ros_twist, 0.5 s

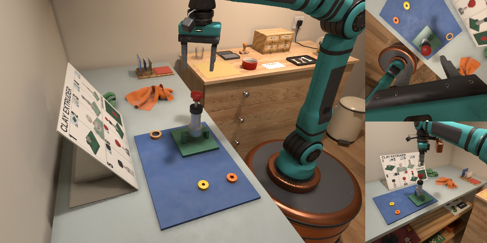R 640 4 311, 0 0 -100, 86 -51 0, 70. Camera 909 615 578, -28 -77 -58, -94 34 1

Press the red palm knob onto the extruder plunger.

finished: true
